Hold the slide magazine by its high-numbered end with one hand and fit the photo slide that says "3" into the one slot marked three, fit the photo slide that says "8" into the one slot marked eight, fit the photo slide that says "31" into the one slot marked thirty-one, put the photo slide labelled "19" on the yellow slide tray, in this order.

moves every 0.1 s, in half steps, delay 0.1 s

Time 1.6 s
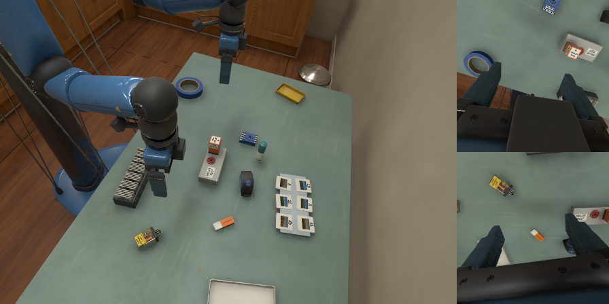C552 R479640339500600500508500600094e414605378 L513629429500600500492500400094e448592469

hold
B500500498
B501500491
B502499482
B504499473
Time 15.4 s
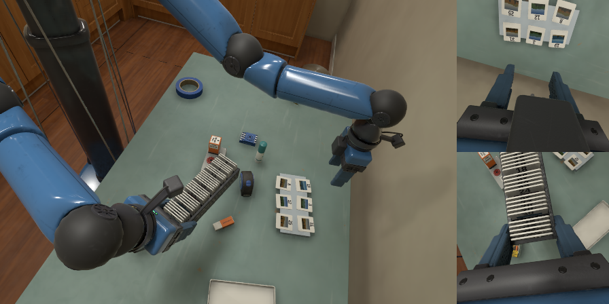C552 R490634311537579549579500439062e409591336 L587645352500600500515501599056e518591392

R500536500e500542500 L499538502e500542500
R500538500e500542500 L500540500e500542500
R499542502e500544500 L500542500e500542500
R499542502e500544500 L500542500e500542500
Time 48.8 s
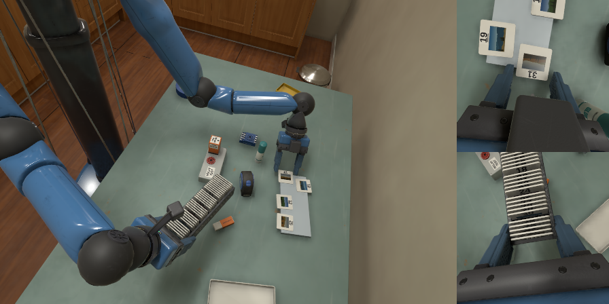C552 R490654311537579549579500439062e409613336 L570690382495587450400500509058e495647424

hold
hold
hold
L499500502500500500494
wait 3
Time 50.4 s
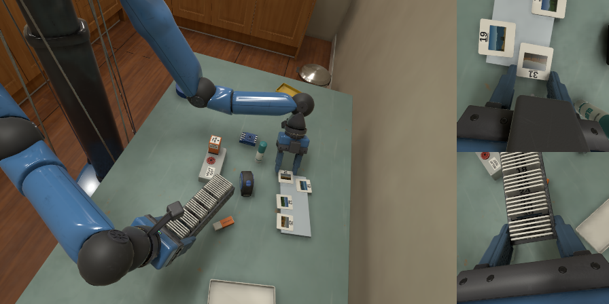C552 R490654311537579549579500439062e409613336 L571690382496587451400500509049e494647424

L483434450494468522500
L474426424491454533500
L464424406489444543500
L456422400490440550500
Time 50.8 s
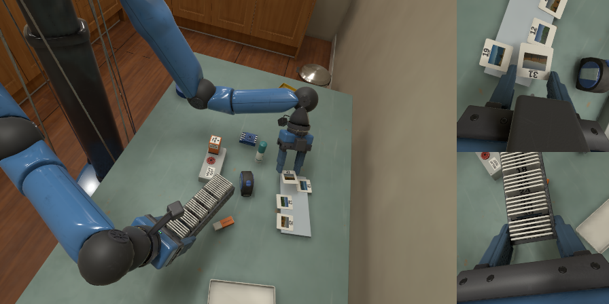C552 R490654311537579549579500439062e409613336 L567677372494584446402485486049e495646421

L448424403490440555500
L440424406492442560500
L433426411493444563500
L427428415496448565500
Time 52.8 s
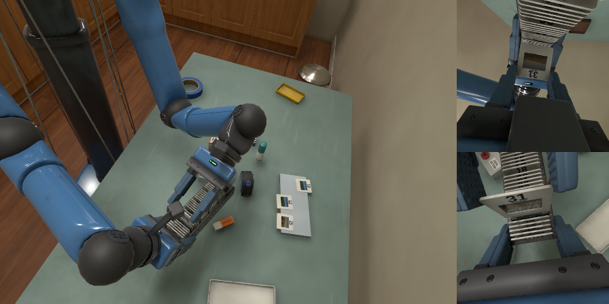C552 R490654311537579549579500439062e409613336 L492632313446548430579500439049e478649402

hold
hold
L500508500503500499500
L500518500
L498522499
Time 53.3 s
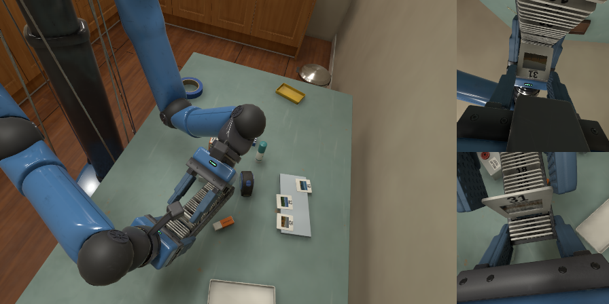C552 R490654311537579549579500439062e409613336 L492633313447549431579500439049e478649402

L497524501
L497522501500498500500
L499520502
L500520500
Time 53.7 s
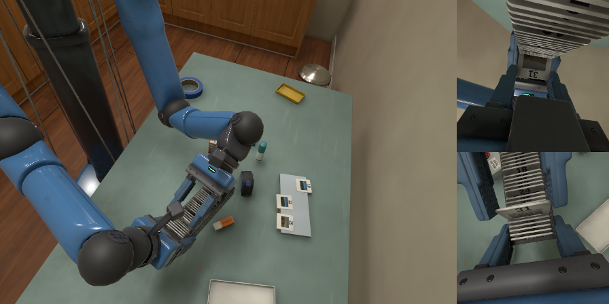C552 R490654311537579549579500439062e409613336 L492638313447549431580501440049e476650403

L500520500
hold
hold
hold
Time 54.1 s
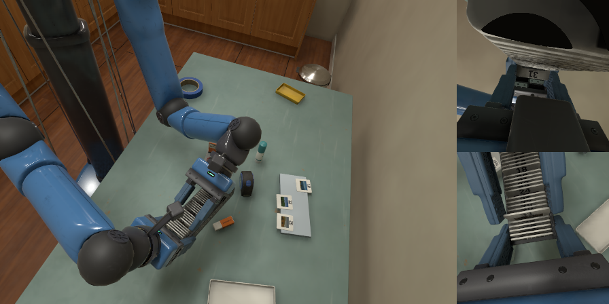C552 R490654311537579549579500439062e409613336 L492642313447549431580501440049e475651405

L499500502500500500510
L499500502500500500509
hold
L500498500
hold
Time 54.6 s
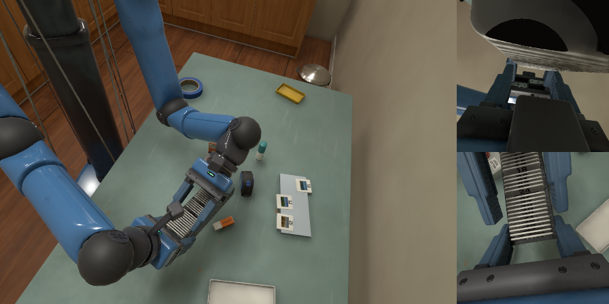C552 R490654311537579549579500439062e409613336 L492642313447549431580501440059e474651405

hold
hold
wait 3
L500486500
L502472501499502497500
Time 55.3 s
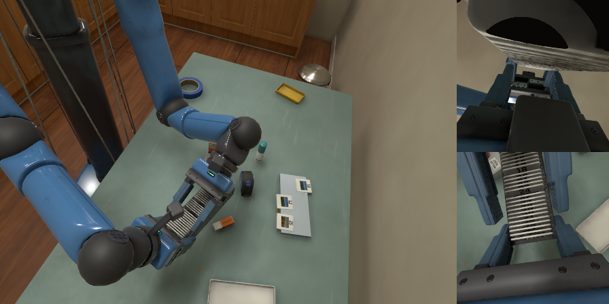C552 R490654311537579549579500439062e409613336 L492642313447549431580501440058e475651405

L513456500498504490500
L532450497494506480500
L565472497488512459500
L598500499484520440500
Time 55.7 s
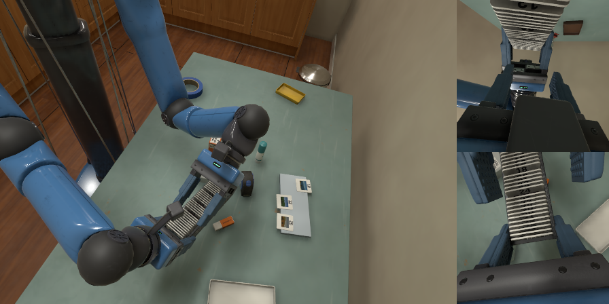C552 R490654311537579549579500439062e409613336 L497633312451553431577489437058e479648401

L616522506487528428500
L624534514490534422500
L623542524495540425500
L620546536502544426500
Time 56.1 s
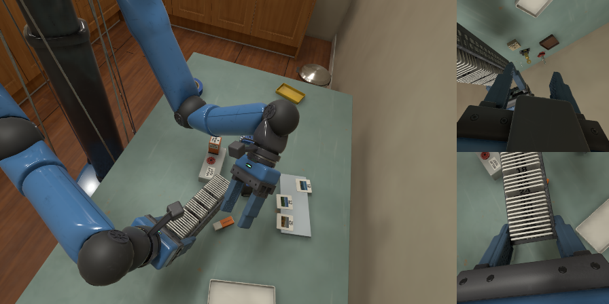C552 R490654311537579549579500439062e409613336 L523638314469569434543448426058e489642397

L613548546506550430500
L607552554509554434500
L603556563514558438500
L597558572519560445500
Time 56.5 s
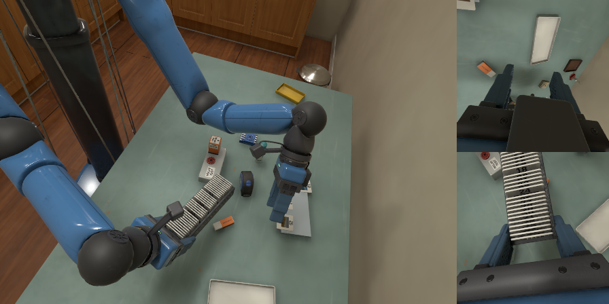C552 R490654311537579549579500439062e409613336 L547649325485584447482445418058e497637397

L590560577523564451500
L583564583525566456500
L576564588527568462500
L571564595528572469500
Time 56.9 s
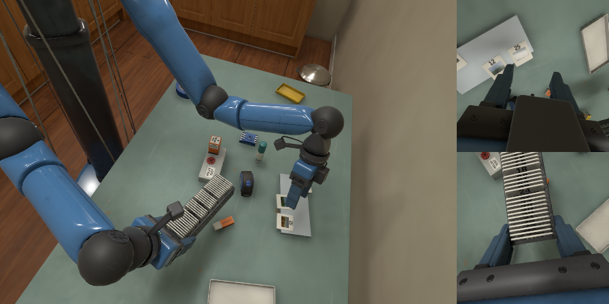C552 R490654311537579549579500439062e409613336 L564661339494593465435469431058e504633399

L563562598529574476500
L557562600529574480500
L547560593528568487500
L537554577524558491500
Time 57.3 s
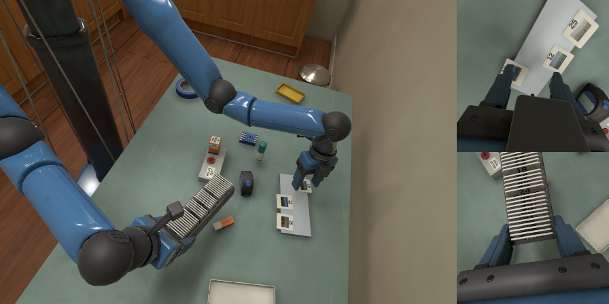C552 R490654311537579549579500439062e409613336 L580677363499599490402497480058e509631403

L521538550515536496500
L509526524510516498500
L501512507
L497502501501502498500
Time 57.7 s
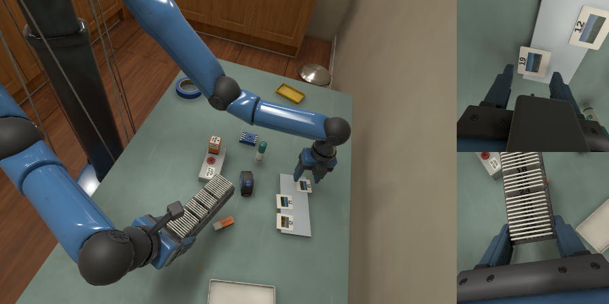C552 R490654311537579549579500439062e409613336 L584684372500600500400500503058e511629404

hold
hold
L500500500
hold
L500502500
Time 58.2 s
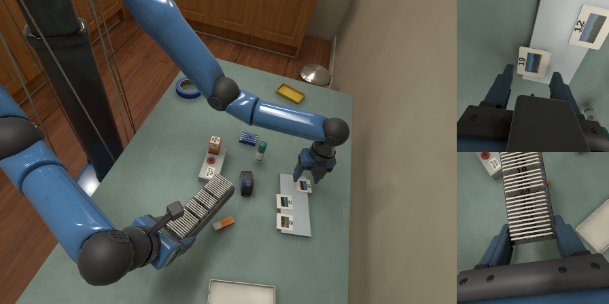C552 R490654311537579549579500439062e409613336 L584684372500600500400500503058e511630404

L500512500
L500524500500498500500
L500528500
L500522500
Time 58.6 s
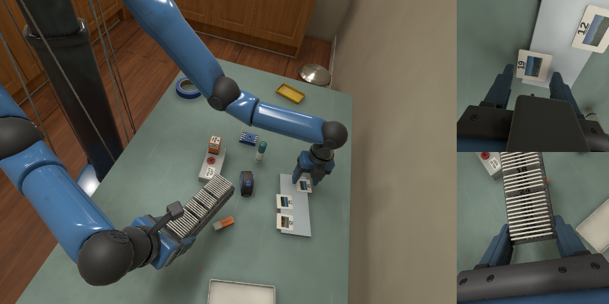C552 R490654311537579549579500439062e409613336 L584688372500600500400500503058e511629404

L500510500
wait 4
L499500502500500500494
hold
hold
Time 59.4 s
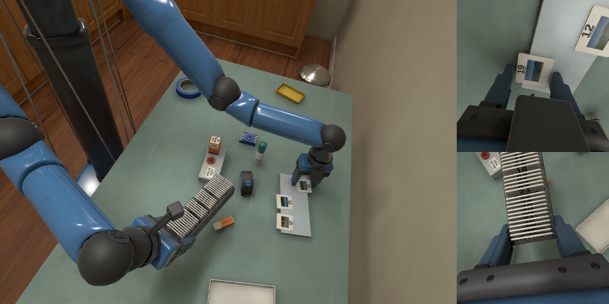C552 R490654311537579549579500439062e409613336 L584690372500600500400500503058e511629404

hold
L500500500500500500494
L500500500500500500494
hold
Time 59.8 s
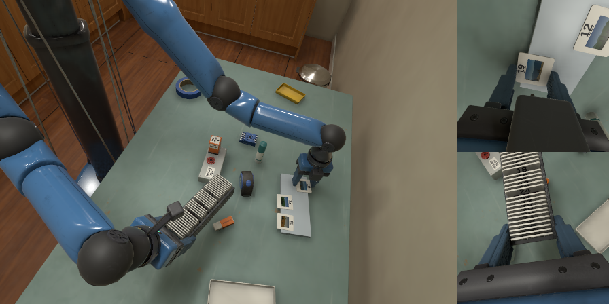C552 R490654311537579549579500439062e409613336 L584691372500600500400500503050e511629404

L500500500500500500494
hold
hold
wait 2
L499488502
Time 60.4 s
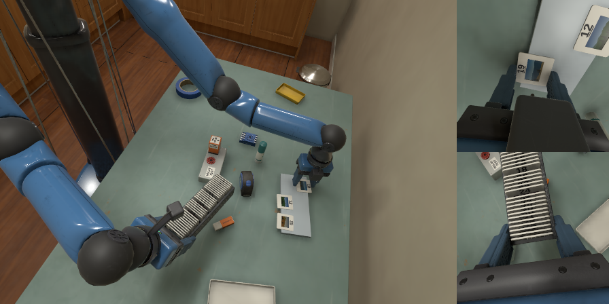C552 R490654311537579549579500439062e409613336 L584690372500600500400500502049e511629404

L501476507500496500500
L512466530500480500500
L522462557500462500500
L531466585500444500500
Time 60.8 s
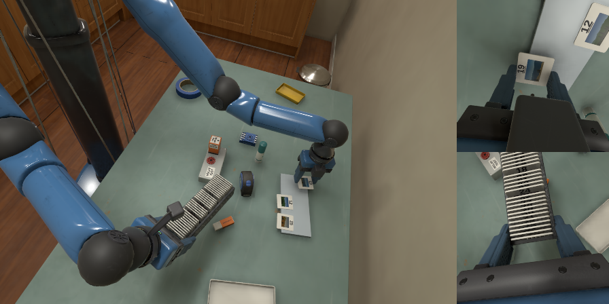C552 R490654311537579549579501439062e409613336 L585686375500600500400500496049e512629405

L538476608500430500500
L537482619500424500500
L531484623500422500500
L524484624500422500500
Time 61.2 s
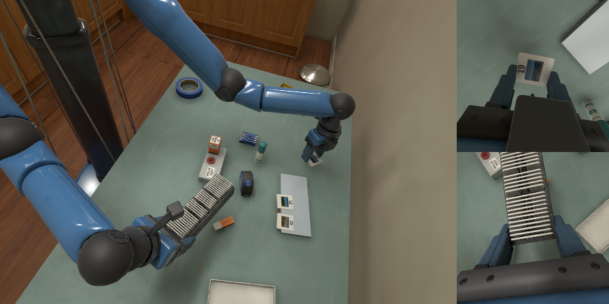C552 R490654311537579549579500439062e409613336 L593681397500600500414500449049e516629415

L519486626500422500500
L514490626500422500500
L509494628500422500500
L501498626502422501500
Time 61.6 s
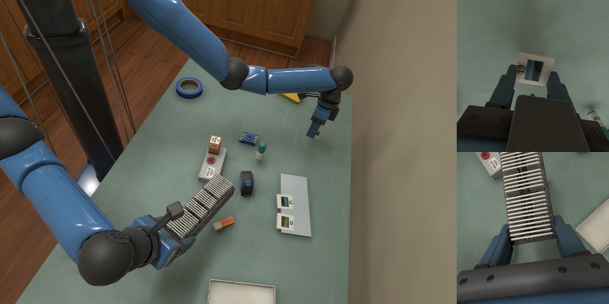C552 R490654311537579549579500439062e409613336 L597678424500600499459499409049e518628428

L495500628502422501500
L489502627500422500500
L483506627500422500500
L477508624502422501500
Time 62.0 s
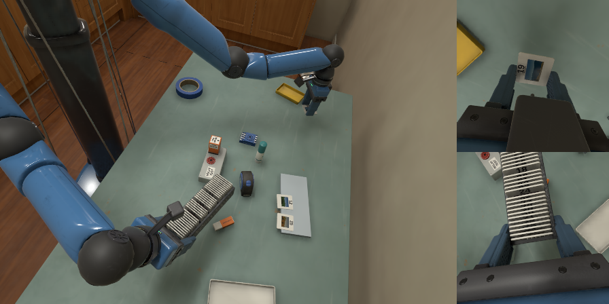C552 R490654311537579549579500439062e409613336 L597678452500600499517499402049e518627441

L472510622503424499500
L472514608501432498500
L473518591500442500500
L482518558500462500500
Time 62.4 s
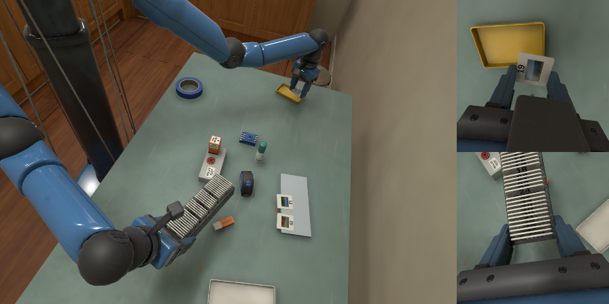C552 R490654311537579549579500439062e409613336 L592680476500600500563500423049e515627453

L491514524500482500500
L497508507
hold
hold
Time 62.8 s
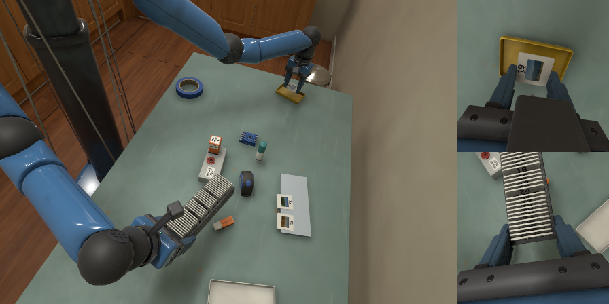C552 R490654311537579549579500439062e409613336 L589684486500600499580500440049e514626457

hold
L498510499
L499522497
L499532497
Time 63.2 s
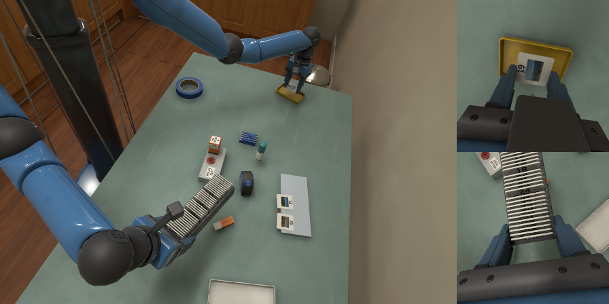C552 R490654311537579549579500439062e409613336 L588685486500600499580500440049e514627457

L499534497
L500526500
L500514500
hold
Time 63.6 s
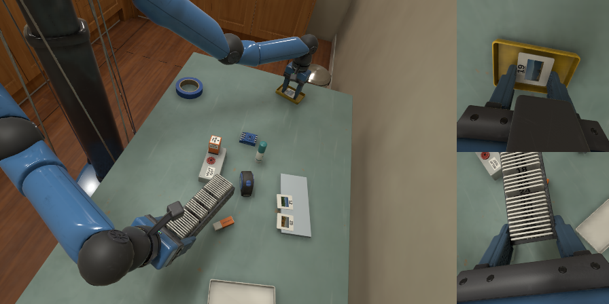C552 R490654311537579549579500439062e409613336 L588691486499600499580500440049e514626457

hold
L499500502
hold
L500500500500500500510
L500500500500500500508
